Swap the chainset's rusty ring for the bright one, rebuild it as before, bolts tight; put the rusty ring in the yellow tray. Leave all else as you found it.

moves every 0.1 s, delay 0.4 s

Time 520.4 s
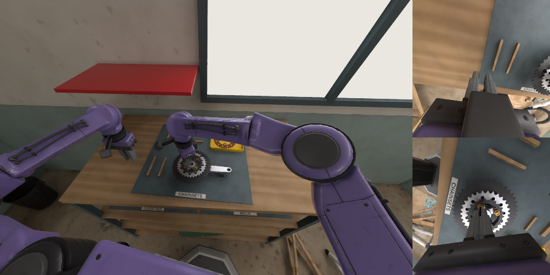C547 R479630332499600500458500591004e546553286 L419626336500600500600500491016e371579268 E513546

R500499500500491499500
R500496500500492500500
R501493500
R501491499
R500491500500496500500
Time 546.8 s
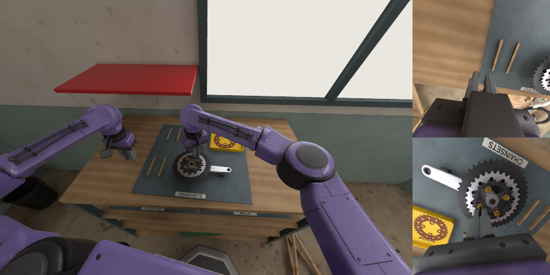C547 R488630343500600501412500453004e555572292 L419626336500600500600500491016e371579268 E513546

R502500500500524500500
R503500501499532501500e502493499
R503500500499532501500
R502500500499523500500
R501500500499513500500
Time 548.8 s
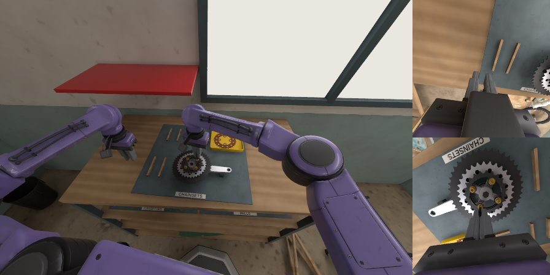C547 R489631343500600500404500529005e555567291 L419626336500600500600500491016e371579268 E513546

R499493500
R500491500501497500500
R500491499501494500500
R500494497500475500500e504502500
R500497494500453500500e506509502
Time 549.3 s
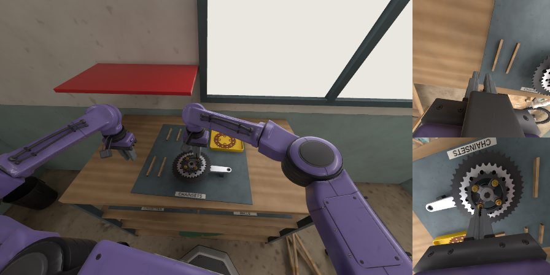C547 R489629343499600500401499515004e555567291 L419626336500600500600500491016e371579268 E513546

R501499491500439499500e508515503
R501499490501434499500e509516503
R501498490501433500500e509517503
R500498489500432500500e507516502
R501498489500432500500e506516502
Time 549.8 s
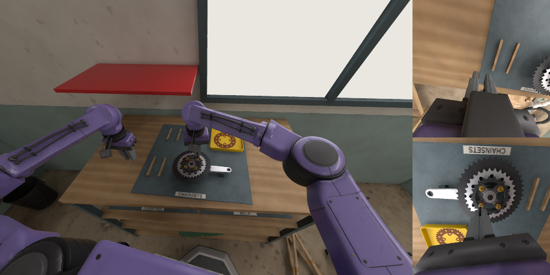C547 R489627342499600500405499469004e557569292 L419626336500600500600500491016e371579268 E513546

R500498489500432499500e506516500
R500498489500433500500e505518501
R500498489500433500500e504520500
R501498489500433500500e503520500
R501499490501432500500e501520500
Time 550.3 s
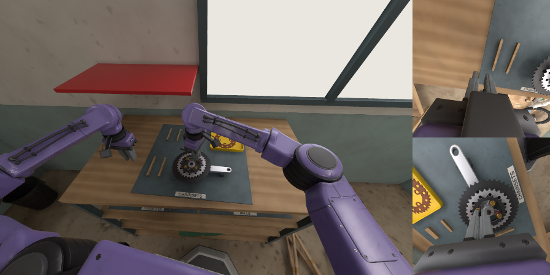C547 R489626337500600500470500405004e560575293 L419626336500600500600500491016e371579268 E513546

R501499490501432500500e501521499
R500500490500432500500e499521498
R500501491500432499500e498522497
R500502492500432499500e495522497
R501504493500433500500e499518497
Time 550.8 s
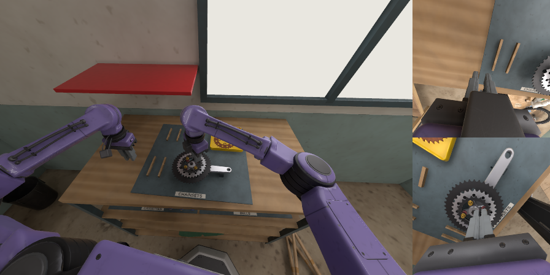C547 R489625332499600500575501434004e562585293 L419626336500600500600500491016e371579268 E513546

R500504494500434500500e500514497
R501506495500439500500e502509498
R500507496500448500500e501508498
R500506498500466500500
hold
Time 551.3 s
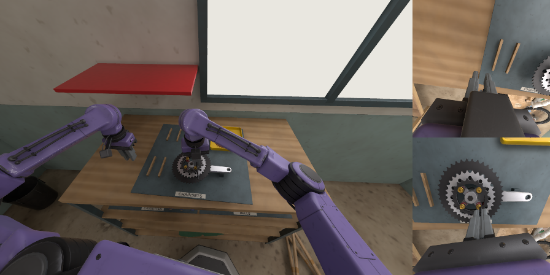C547 R490626329500600500595500531004e561594291 L419626336500600500600500491016e371579268 E513546

hold
hold
hold
hold
hold
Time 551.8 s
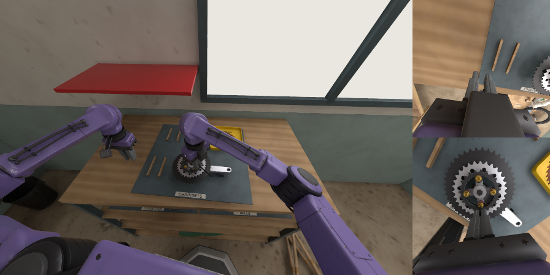C547 R489628328500600500569500572004e561596291 L419626336500600500600500491016e371579268 E513546

R500501500
hold
R500503500
R500504500
R501504500
R501504500
R500503500500504500500
R499502499500512500500
R498501498500531500500e502491502
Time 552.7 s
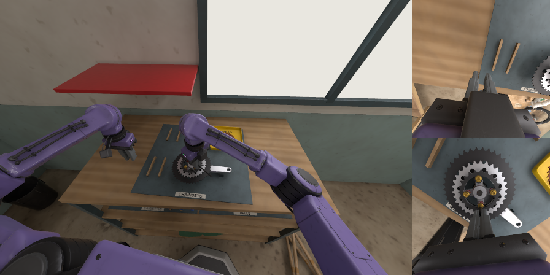C547 R489629328500600500569500572004e561597291 L419626336500600500600500491016e371579268 E513546

R497501498500549500500
R496501498500561500500e502482504
R495501499500565500500e500480504
R495501500500566500500e500480503
R495501501499567500500e500479502
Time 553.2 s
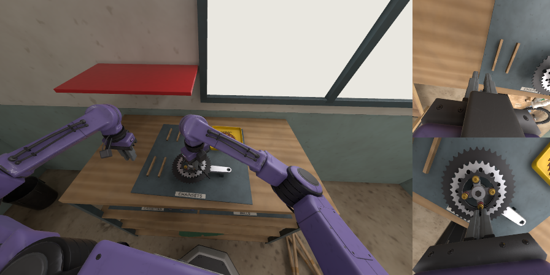C547 R489630328500600501584500554004e562595291 L419626336500600500600500491016e371579268 E513546

R495501502499567501500e499479502
R496501503500566500500e498480501
R497501504500566500500e498479501
R497501504500566500500e497479500
R498501505500567500500e498479499
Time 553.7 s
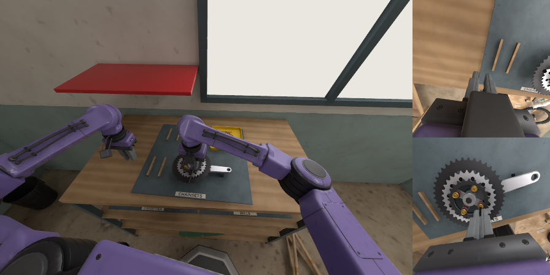C547 R487630328500600500591500458004e562585293 L419626336500600500600500491016e371579268 E513546

R499501505500566500500e497481499
R501501505500566500500e496479499
R501501505500563501500e499480498
R501501503500544501500e499487499
R501501501500522500500
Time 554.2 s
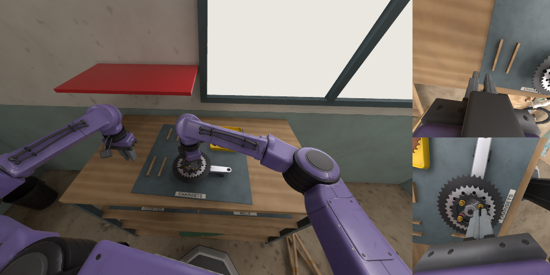C547 R485630329500600500521500402004e561578293 L419626336500600500600500491016e371579268 E513546

hold
R500501500
hold
R500501500500501500500
R501501501500513500500
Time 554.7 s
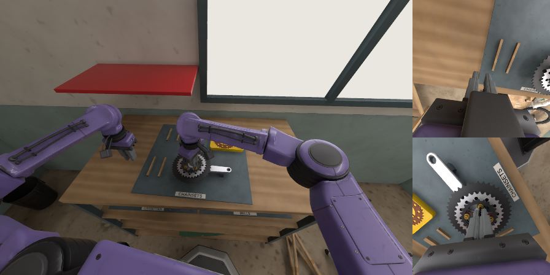C547 R486630331500600500444500417004e560571292 L419626336500600500600500491016e371579268 E513546

R501501501500526500500
R502501502500535500500e500491498
R502501502500538500500
R503501501500538500500
R503501501500536500500e500490498
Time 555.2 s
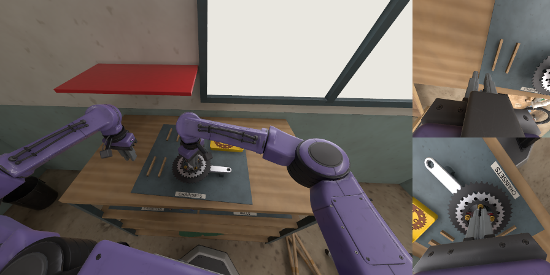C547 R486630331500600500433500426004e560569292 L419626336500600500600500491016e371579268 E513546

R502501501500525500500
R501501500500513500500
hold
hold
hold
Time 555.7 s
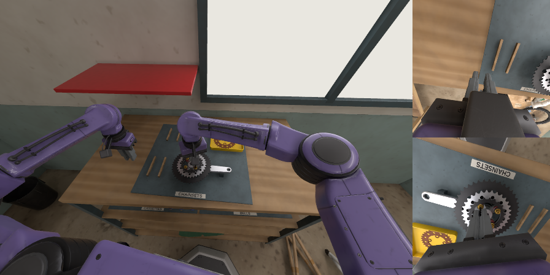C547 R487630332500600500405500469004e560564291 L419626336500600500600500491016e371579268 E513546

R501501500500512500500
R502501500500526500500
R503501500500536500500e499488497
R503500500500538500500
R503500499500539500500e499489497
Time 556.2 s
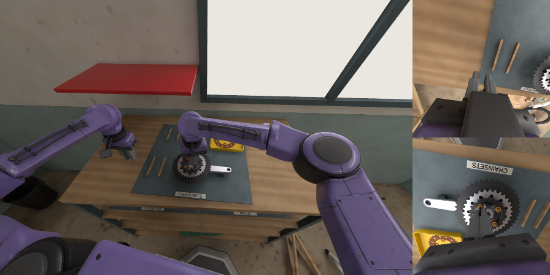C547 R487630332500600500402500480004e560563291 L419626336500600500600500491016e371579268 E513546

R503500499500537500500
R502500499500526500500
hold
hold
hold
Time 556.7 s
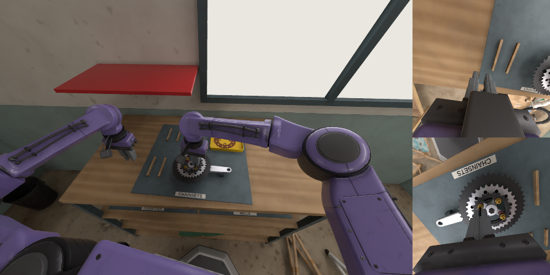C547 R489630332500600500407500536004e559558289 L419626336500600500600500491016e371579268 E513546

hold
R501500499500513500500
R502500499500527500500e498492497
R502500498500537500500
R502500498500539500500
R502500497500539500500e495486494
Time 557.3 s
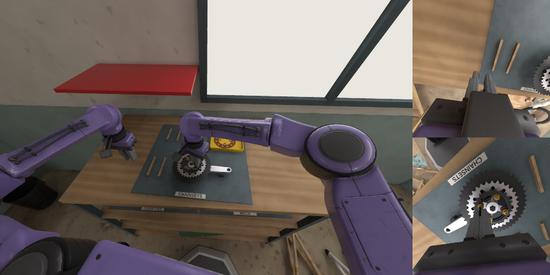C547 R489630332500600500412500547004e559556289 L419626336500600500600500491016e371579268 E513546

R502500497500537500500
R501500498500525500500
hold
hold
R500500500500501500500
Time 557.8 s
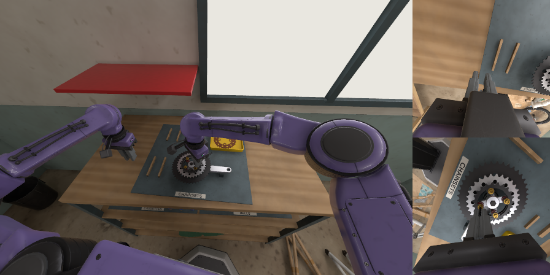C547 R490630331500600500450500587004e557550286 L419626336500600500600500491016e371579268 E513546

hold
hold
R500500500500495500500
R500499500500491500500
R500496500500492500500
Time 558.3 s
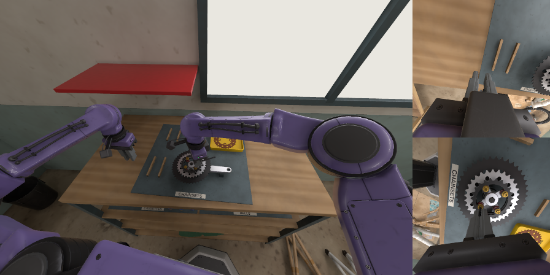C547 R490630331500600500465500594004e556549286 L419626336500600500600500491016e371579268 E513546

R500493500
R500491500
R500491500500496500500e503500500
R499494500500479500500e505507504
R497497500500460500500e507515507
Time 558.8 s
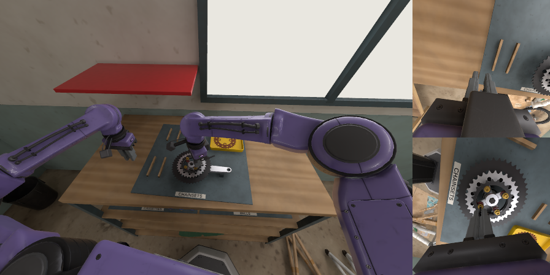C547 R490629331500600500458500591004e556549286 L419626336500600500600500491016e371579268 E513546

R496500500500447500500
R496500501500443500500e506520508
R496499501500442500500e505521508
R496499500500442500500e504521507
R495500500501442500500e503520506
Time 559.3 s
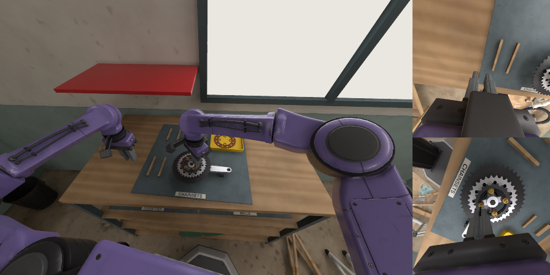C547 R489627331500600500426500567004e558552287 L419626336500600500600500491016e371579268 E513546

R495501500501441500500e501521506
R496501500501441499500e501521505
R497502500500442499500e499522505
R498503500500448500500
R498504500500457500500
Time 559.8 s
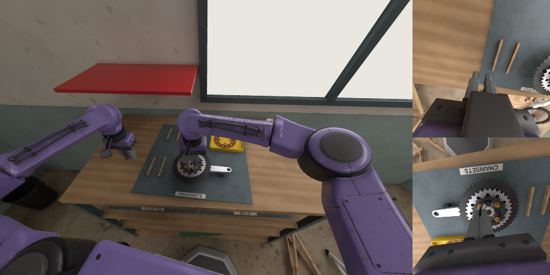C547 R487627331499600500401499483004e560561290 L419626336500600500600500491016e371579268 E513546

R499504500500473500500
R500502500500487500500
hold
hold
hold
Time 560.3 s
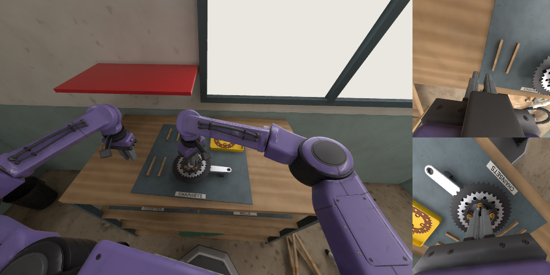C547 R486628331500600500438500421004e560569292 L419626336500600500600500491016e371579268 E513546

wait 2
R500501499
R500502499
R500503500
R500503500
R500504500
R500504500e500506501
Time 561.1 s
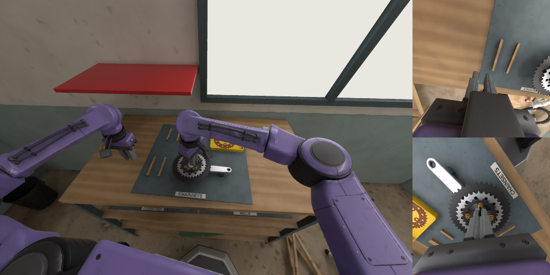C547 R486629331500600500441500419004e560569292 L419626336500600500600500491016e371579268 E513546

R501503500500504500500
R501502500500511500500
R501500501500523500500
R502500501500530500500e499491499
R502500501500525500500
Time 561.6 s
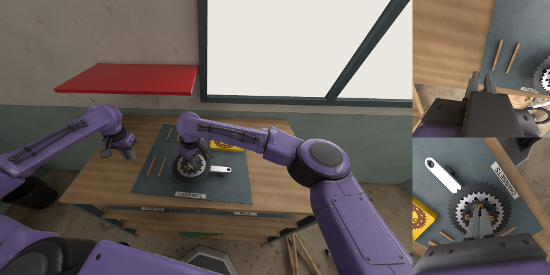C547 R486630331500600500440500420004e560571292 L419626336500600500600500491016e371579268 E513546

R501500500
hold
hold
hold
R501500500500513500500
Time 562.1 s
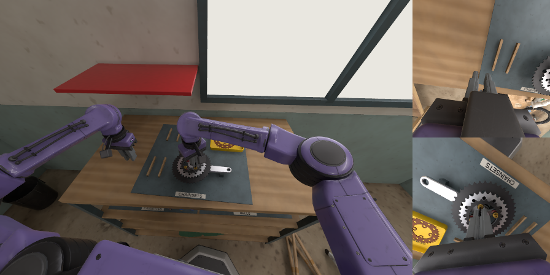C547 R486630332500600500417500444004e560568292 L419626336500600500600500491016e371579268 E513546

R502500500500527500500e500491498
R503500500500537500500
R503500500500539500500e501489497
R503500500500540500500
R503500500500538500500
R502500499500527500500
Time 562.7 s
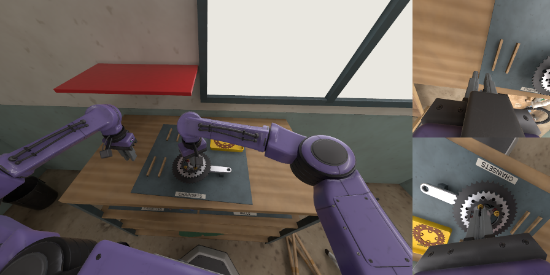C547 R487630332500600501408500462004e560565291 L419626336500600500600500491016e371579268 E513546

hold
hold
hold
hold
R501500499500514500500e501500500
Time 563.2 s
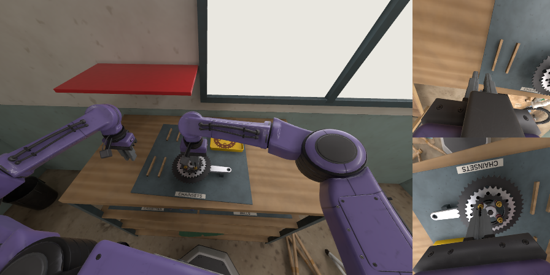C547 R488630332500600501401500512004e559560290 L419626336500600500600500491016e371579268 E513546

R502500499499527501500
R503500498499536501500
R503500498500537500500
R502500498500527500500
hold
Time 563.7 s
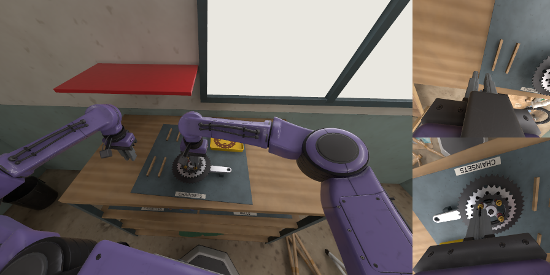C547 R488630332500600501402500521004e560560290 L419626336500600500600500491016e371579268 E513546

hold
hold
hold
R500500500500494500500
R499499500500488500500e503507502
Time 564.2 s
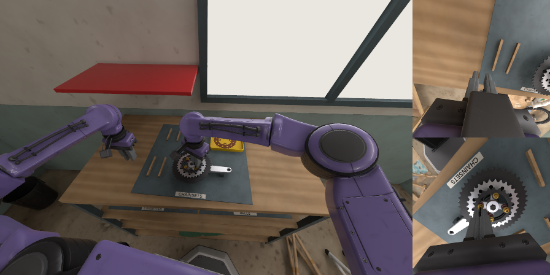C547 R489630332500600500417500556005e559556288 L419626336500600500600500491016e371579268 E513546

R499496500500488501500
R500493500
R500490499
R500491500500495500500
R498494501500476499500
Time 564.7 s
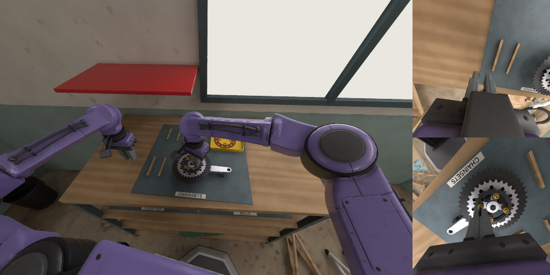C547 R489630332500600500413500549004e559557289 L419626336500600500600500491016e371579268 E513546

R497497504500453499500e501517505
R496499505500437500500e501524507
R496499505500431500500e500526507
R495499505501430500500e499524505
R494498505501430500500e495524505
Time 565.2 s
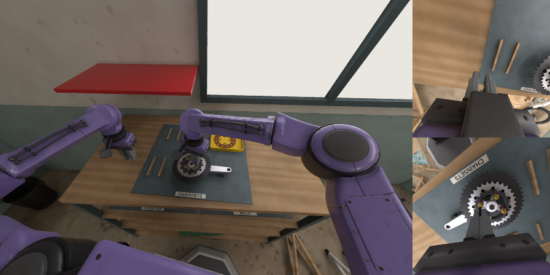C547 R488627332500600500405500531004e559558290 L419626336500600500600500491016e371579268 E513546

R494498506501430500500e494524504
R495498506500430500500e492521503
R495499506501430500500e493521502
R494499505501430500500e489520502
R494499505501430500500e489520501
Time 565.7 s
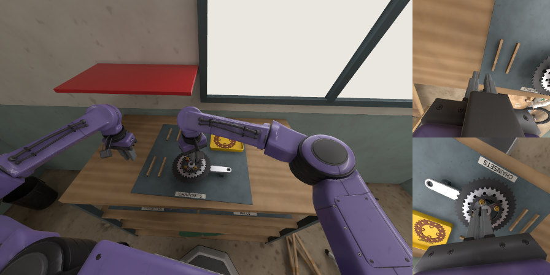C547 R486626334500600500427500432004e558570292 L419626336500600500600500491016e371579268 E513546

R495499506501430499500e488519501
R495499505501429500500e488518500
R495499505500429500500e488518498
R495500505500430500500e486517498
R495500505501430500500e487514498
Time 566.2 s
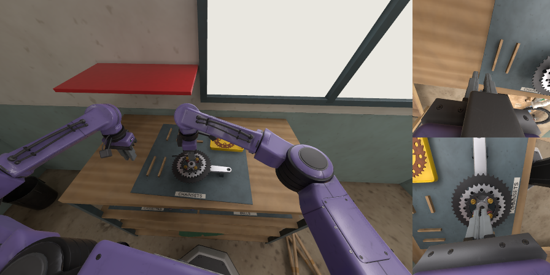C547 R484625337500600500526500403004e554578293 L419625336500600500600500491016e371579268 E513546

R495501504501430500500e487513498
R496502504501430500500e490512497
R497503503500430500500e492506498
R498503503500431500500
R498505502501436500500e497501500
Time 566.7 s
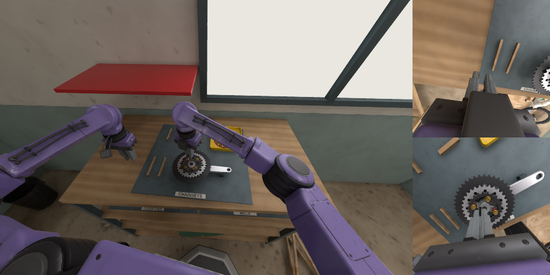C547 R481626339500600500598500478004e549586292 L419626336500600500600500491016e371579268 E513546

R498506502501445500500
R499505501500464500500
hold
hold
hold
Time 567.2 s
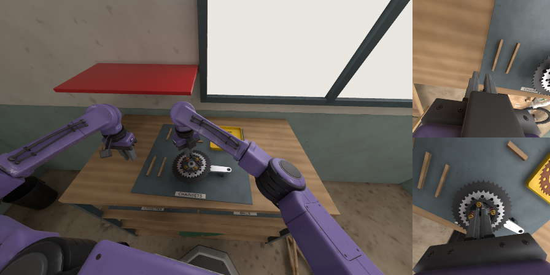C547 R480627341500600500568500573004e546588291 L419626336500600500600500491016e371579268 E513546

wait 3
R500501500
R500502500
R500503500
R500503500
R500504500
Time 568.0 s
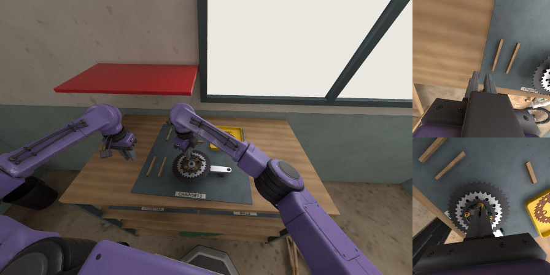C547 R480628341500600500550500587004e545588291 L419626336500600500600500491016e371579268 E513546

R500504500
R500503499500504500500
R499503499500512500500
R498501498500532500500e503496500
R497500497500551500500
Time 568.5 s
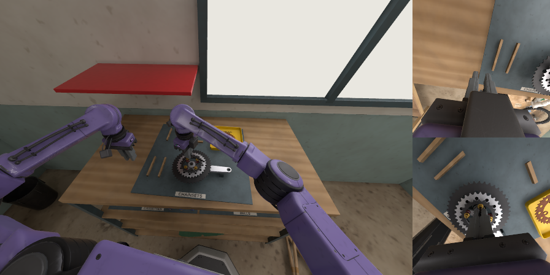C547 R480629341500600500550500587004e545589291 L419626336500600500600500491016e371579268 E513546

R496500497500563500500e501490501
R495500498500568500500e499491500
R494500499500569500500e496489500
R494500500500569501500e498487500
R494500501500569501500e496486500
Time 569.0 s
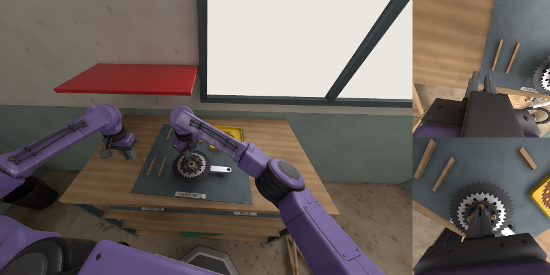C547 R479630340500600500582500558004e546586291 L419626336500600500600500491016e371579268 E513546

R495500502500569501500e495489500
R495500503500569500500e493488497
R496500504500569500500e492488498
R497500505500569500500e493490497
R498500505500569501500e493491499
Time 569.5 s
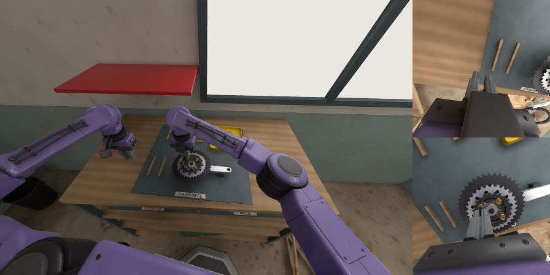C547 R477630340500600500594500467004e545582291 L419626336500600500600500491016e371579268 E513546

R499500505500569501500e495491499
R500500505500569501500e496491499
R502500505500569500500e497490498
R503500504500569500500e498490499
R504500504500569500500e499490499
